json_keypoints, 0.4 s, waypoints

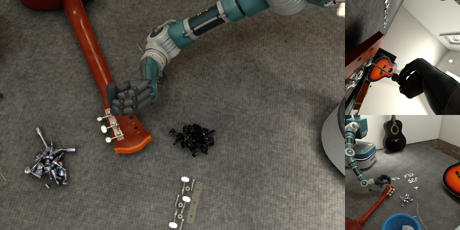R 593 -497 156, 99 -11 1, 10 97 21, 19, tips 5 28 123, 21 61 125, 5 63 126, -13 63 123, -27 63 109. Camera 823 -86 1004, -34 -33 -88, -80 60 8
{"arm": {"points": [473.4, -484.5, 155.4, 590.8, -516.0, 152.0, 594.8, -478.4, 160.1], "thumb": [4.5, 28.4, 123.0], "index": [21.0, 61.0, 124.8], "middle": [4.5, 63.1, 126.4], "ring": [-13.0, 63.3, 123.2], "little": [-27.0, 63.0, 108.6]}}

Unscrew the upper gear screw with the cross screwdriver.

{"arm": {"points": [472.4, -488.9, 152.5, 591.6, -506.9, 150.4, 592.8, -484.2, 155.2], "thumb": [10.2, 50.5, 116.0], "index": [20.6, 48.7, 120.4], "middle": [4.7, 56.4, 124.1], "ring": [-11.7, 58.6, 121.8], "little": [-27.0, 62.9, 108.6]}}
